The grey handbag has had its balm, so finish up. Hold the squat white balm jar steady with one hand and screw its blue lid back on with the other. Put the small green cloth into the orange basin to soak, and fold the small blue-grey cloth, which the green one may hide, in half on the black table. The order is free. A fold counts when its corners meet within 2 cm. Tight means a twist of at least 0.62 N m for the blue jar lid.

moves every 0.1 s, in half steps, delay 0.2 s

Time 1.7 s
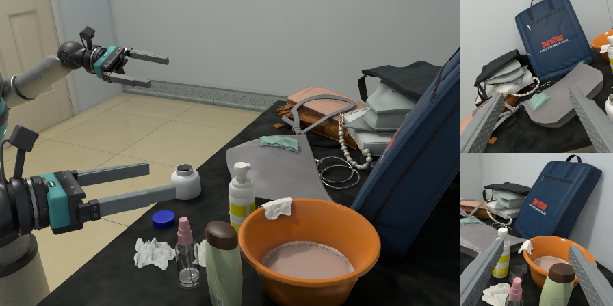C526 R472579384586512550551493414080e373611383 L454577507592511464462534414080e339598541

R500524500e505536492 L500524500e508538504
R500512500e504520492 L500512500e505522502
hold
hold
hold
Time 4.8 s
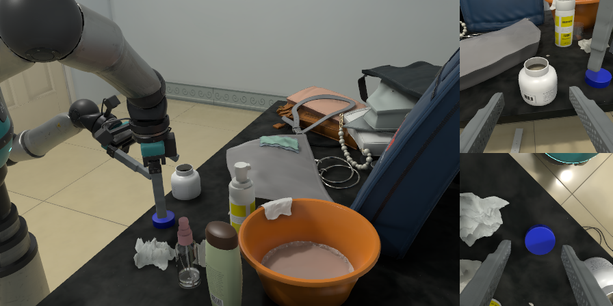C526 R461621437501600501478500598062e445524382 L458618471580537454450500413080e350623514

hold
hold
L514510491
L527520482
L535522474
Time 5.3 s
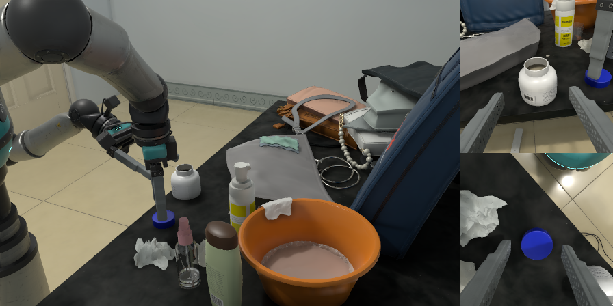C526 R460623437500600500475500597062e446524383 L458618471580537453450500414080e350623514

R500502500 L538522476
R503516503 L538520476
R508530504 L537518478
R505534502 L534518481
R503530501 L528514483
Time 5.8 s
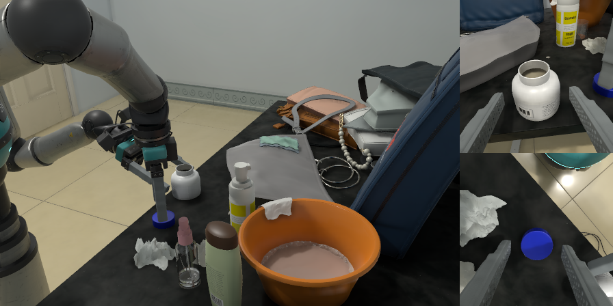C526 R461624438500600501475499597062e446525384 L467624464580537453450500414080e358625509

R500518500 L517506489
L505502496
hold
R500500500498500501460 L498500501500500500460
R500500500498500501460 L500500500500500500460
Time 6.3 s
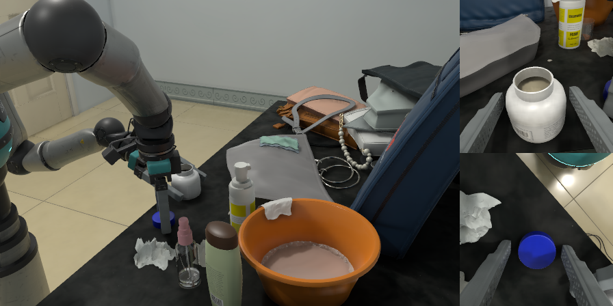C526 R461630438500600501475499597062e448528386 L473627461580537453450500414080e363625505

R500500500500500500460 L500500500500500500460
R500500500502500499460 L500500500500500500460
R500500500500500500490 L500500500500500500490
R500500500500500500490 L500500500500500500490
R500500500500500500490 L500500500500500500490
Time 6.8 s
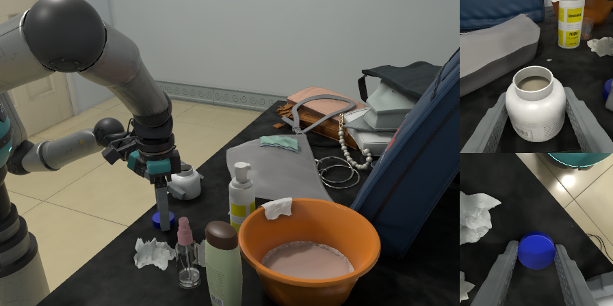C526 R461630438500600500475500597043e448528386 L473627461580537453450500414061e363625505

hold
hold
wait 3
R501484504
R503464509
R508438516
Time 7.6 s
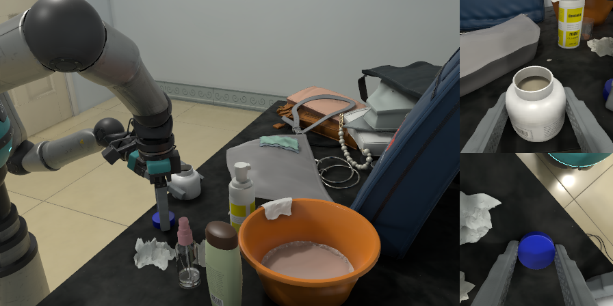C526 R461630438500600500475500597043e448528386 L473627461580537453450500414061e363625505

R511420526
R517426547
R525442568e512500540
R529472579e536556536
R522496560e538576522
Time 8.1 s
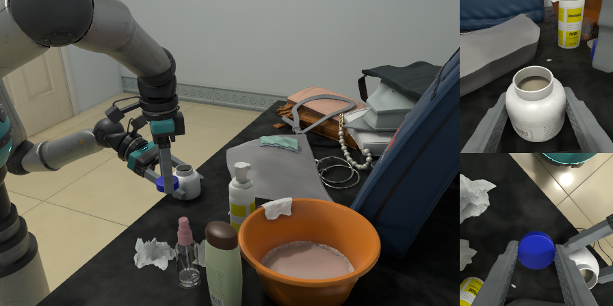C526 R464612447500600500475500597043e446520388 L473627461580537453450500414061e363625505

R512504528e518544508
hold
hold
hold
R499500498
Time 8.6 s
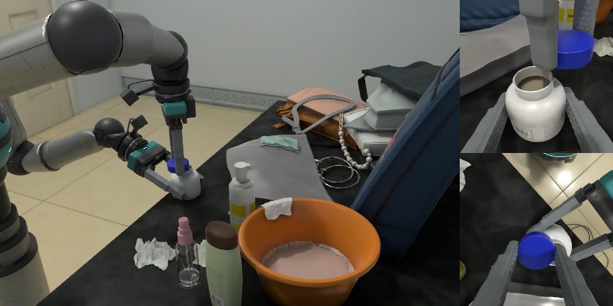C526 R468610457500600500475500597043e452531394 L473627461580537453450500414061e363625505

R500494494
R502484482502504499500
R502472470504506501500e484484463
R500462460507508502500e475476449
R495454451508510504500e466472442
R490446444508512504500e460472436
